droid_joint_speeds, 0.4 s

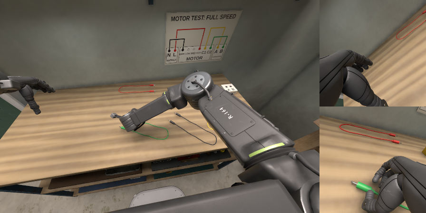R joints 85 -2 -123 86 -141 67 -30, 530 97 13, 19 35 -92, 88 -47 0, 9, tips 14 24 90, 15 55 91, 5 37 62, -8 34 55, -18 33 50. L joints 142 83 -126 124 79 -71 42, 458 338 285, 0 0 -100, -100 0 0, 81, tips 13 10 103, 18 -89 104, 3 -90 105, -11 -90 102, -24 -88 86. Torso joints 710. Base. Head -9 50. Camera 129 -9 575, 63 -10 -77, -15 -99 0

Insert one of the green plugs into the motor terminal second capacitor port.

[-0.15, 0.03, 0.12, -0.07, -0.11, 0.05, -0.11, 0.86, 0.000, 0.000, 0.000, 0.000, 0.000, 0.000, 0.000, 0.002, 0.002, 0.000, 0.000, 0.000, 0.000, 0.000, 0.000, 0.01, 0.00, 0.01, 0.00, 0.01, -0.01, 0.00, 0.00, 0.000, 0.000, 0.000, 0.000, 0.000, 0.000, 0.000, 0.000, 0.000, 0.000, 0.000, 0.000, 0.000, 0.000, 0.000, -0.005, 0.000, 0.000, 0.000, 0.00, 0.00]
